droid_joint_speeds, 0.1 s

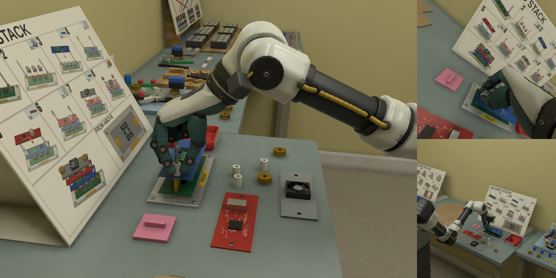R joints 40 -1 78 -7 -73 8, 656 -238 60, 7 0 -100, 99 -15 7, 5, tips 15 36 125, 24 54 126, 6 58 125, -10 43 56, -22 42 51. Torso joints 290. Base. Camera 613 376 372, -1 -92 -40, -100 -1 3

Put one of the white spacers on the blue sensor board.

[0.02, 0.02, 0.03, 0.02, -0.05, -0.01, 0.89, 0.000, -0.027, 0.004, 0.001, 0.025, 0.002, 0.000, 0.022, 0.002, 0.000, 0.000, 0.000, 0.000, 0.000, 0.000, 0.000, 0.000, 0.000, 0.00]
